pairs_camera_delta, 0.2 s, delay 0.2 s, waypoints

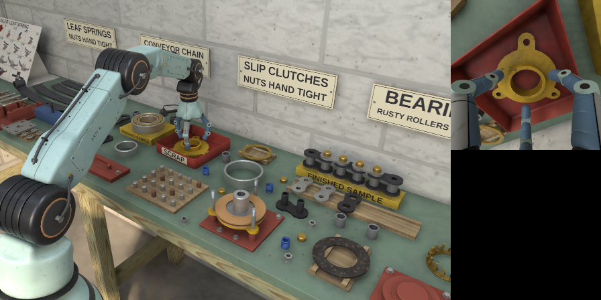R -120 -39 1415, 0 87 49, 16 -49 86, 83, tips 0 -49 147, 43 25 147, -43 25 146. Base. Camera 707, 0 -87 -49

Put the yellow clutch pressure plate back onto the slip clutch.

position x=+0 y=+15 z=+9 rotation rx=+0.0 ry=+0.1 rz=+0.0 grip=+1 thumb thumb_x=+0 thumb_y=+0 thumb_z=+0 index index_x=+0 index_y=+0 index_z=+0 middle middle_x=+0 middle_y=+0 middle_z=+0 | base forward=+0 left=+1 turn_left=+0.0
